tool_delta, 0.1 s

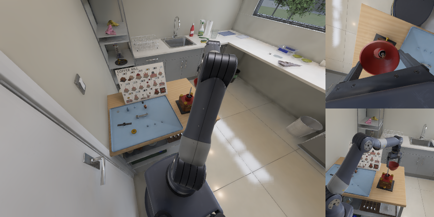R 267 462 627, 0 100 0, -57 0 -82, 103. Base. Camera 748, 0 76 64, 100 0 0

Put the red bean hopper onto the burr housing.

R469501503500500500488 B500500500
